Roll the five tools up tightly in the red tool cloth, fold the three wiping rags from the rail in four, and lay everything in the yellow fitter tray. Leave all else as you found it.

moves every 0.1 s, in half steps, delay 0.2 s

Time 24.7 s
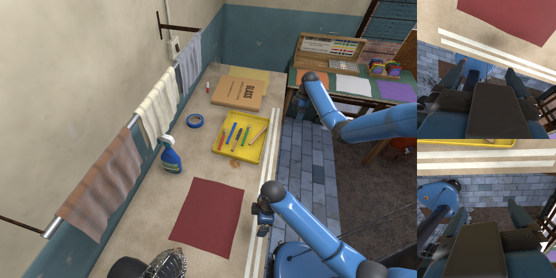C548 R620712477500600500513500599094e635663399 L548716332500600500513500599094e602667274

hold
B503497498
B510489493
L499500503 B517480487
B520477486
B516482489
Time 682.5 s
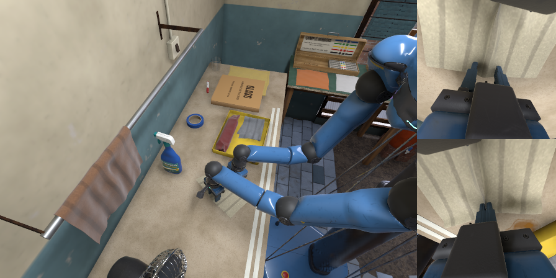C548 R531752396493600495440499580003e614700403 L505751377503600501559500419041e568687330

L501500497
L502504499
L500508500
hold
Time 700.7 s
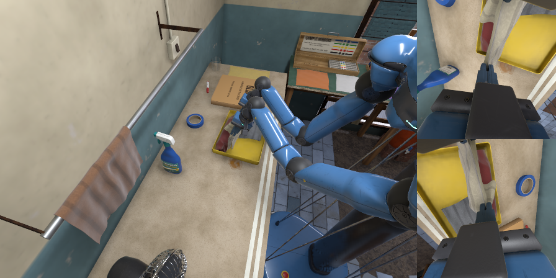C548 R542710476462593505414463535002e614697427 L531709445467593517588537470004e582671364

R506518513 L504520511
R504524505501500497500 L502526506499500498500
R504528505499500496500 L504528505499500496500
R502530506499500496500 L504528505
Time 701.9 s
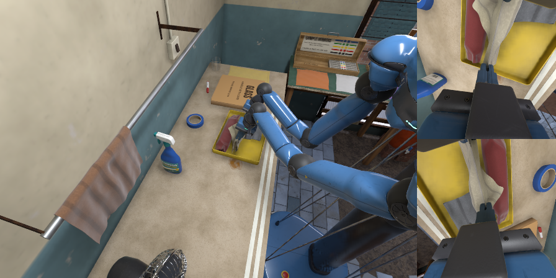C548 R551724477469595502411470535002e621699423 L540724447473595515590530469004e585672363

R532524483497498492500 L534526482497500492500
R526520484 L526520484498500494500
R519514489501500496500 L517512488499500496500
L509506495
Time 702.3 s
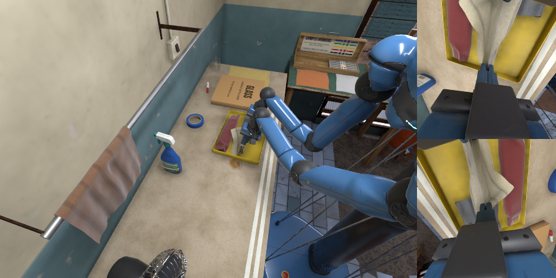C548 R558730473473596500410475535002e625701418 L547730443478597514591525468004e588677360

hold
R500500500
L499500498
hold
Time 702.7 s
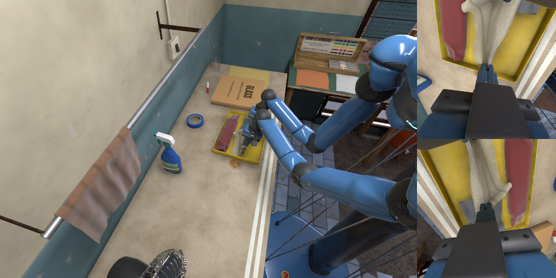C548 R559731473475597501410476535002e626701418 L548731442479597513592524468004e588677359

R502500499 L503502497
R513512494499500496500 L514514493497500497500
R528526488496500495500 L526528489496500495500
R538536487495498493500 L535538486497500492500
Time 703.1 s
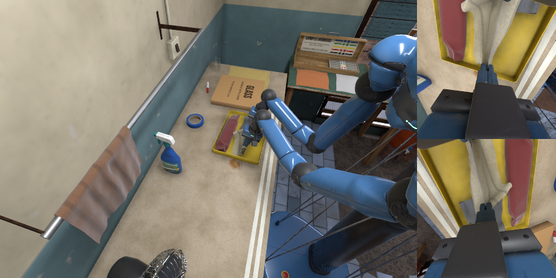C548 R560732472476597500409477535002e626701417 L549732441480597513592523468004e589678359

R540542486497498491500 L541544484497500491500
R533538486497500491500 L535540486497500491500
R526530489497500492500 L526534489497500491500
R520528491499498492500 L518528492497500492500
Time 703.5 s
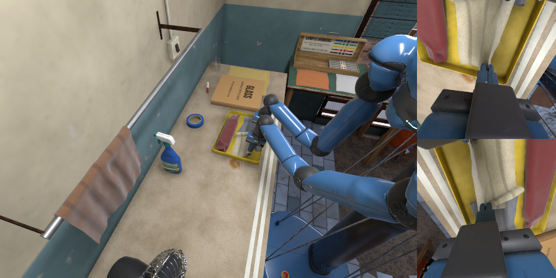C548 R568740469481598497408484535002e631702413 L557741438486599510593517467004e591680357

R517524494499498492500 L516526492497500492500
R511516496498500494500 L513520494498500494500
R509512497 L509512495
R506506498499500498500 L506506498499500498500
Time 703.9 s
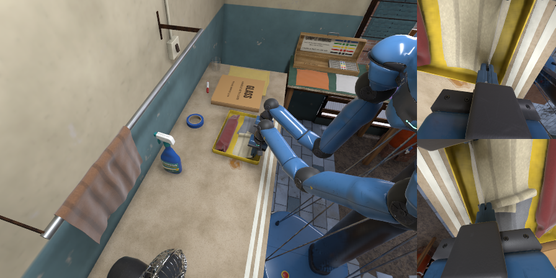C548 R571746467486599495407489535002e632702411 L561747437491599508594511467004e591681356

L502502499
hold
hold
R504496499500504500500
R507494495501508502500
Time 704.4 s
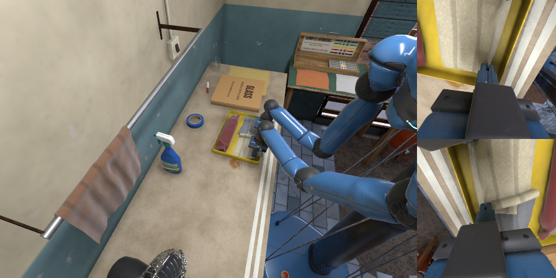C548 R572746467487599495407490535002e632702411 L561748437492599508594510467004e591681356

R511492494503510501500
R513490494503510501500
R511490494501510502500
R511494494501510502500
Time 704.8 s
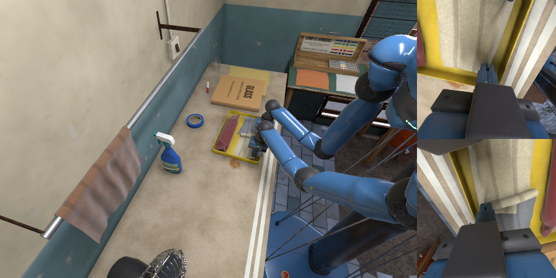C548 R574745466486599497409488540002e634703409 L561748437492599508594510467004e591681356

R511496494501508502500
R509496495501506502500
hold
hold
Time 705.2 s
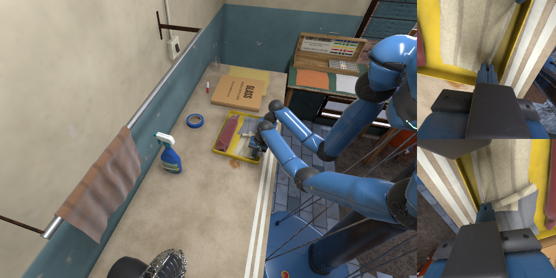C548 R576744465484599498412487546002e637703406 L561748437492599508594510466004e591681356

hold
R500500500500500500510
R500498500500500500506
R500498500500500500510
hold
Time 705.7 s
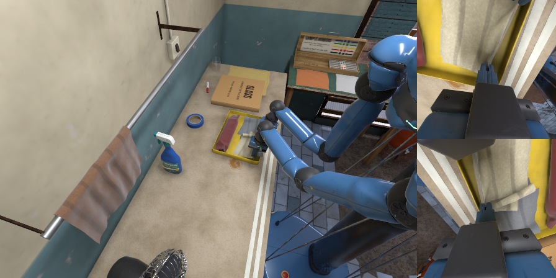C548 R576744465484599499413486547002e637703406 L561748437492599508594510466004e591681356

hold
hold
hold
hold
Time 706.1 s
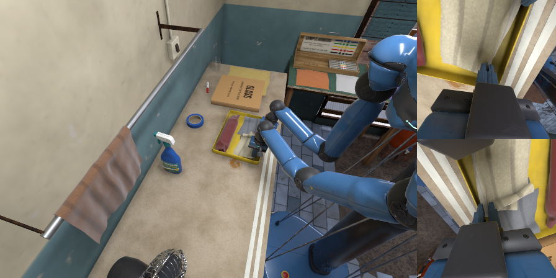C548 R576744465484599499413486547012e637703406 L561748436492599508594510467004e591681356

R502498499500500500506
hold
hold
hold
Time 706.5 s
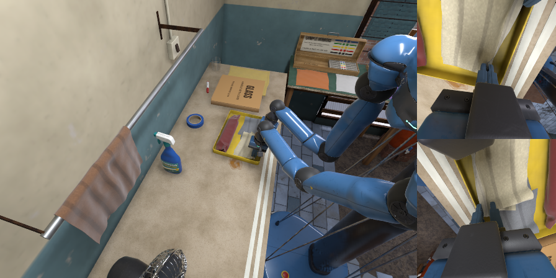C548 R577743465484599499413486547018e637703406 L561748436492599508594510467004e591681356

R498496501
R499490503498502501500
R498482505496506499504
R496476508496510499500
R496474508494512500506
